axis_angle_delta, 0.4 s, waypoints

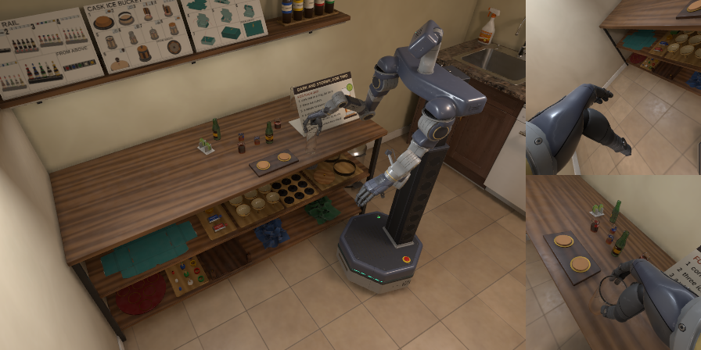R 426 -278 149, 18 19 -97, 71 -70 -1, 52, tips 15 12 125, 24 79 125, 7 80 125, -10 41 58, -22 41 53. L 380 312 193, 0 -4 -100, -100 4 -1, 96, tips 15 12 123, 21 -106 124, 4 -106 125, -13 -107 122, -28 -104 102. Base. Camera 1064 1273 1328, -16 -73 -67, -97 25 -3

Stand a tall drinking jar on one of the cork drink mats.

right position: 6.2 0.3 3.0; rotation: -0.18 -0.66 -0.73 3.2; gripper: 3.7; thumb: 0.3 3.3 -0.8; index: -0.2 -1.6 -0.3; middle: 0.0 -1.7 -0.4; ring: 0.0 0.1 -0.2; little: 0.0 0.1 -0.2
left position: 0.0 0.0 0.0
base: 0.0 0.0 0.0
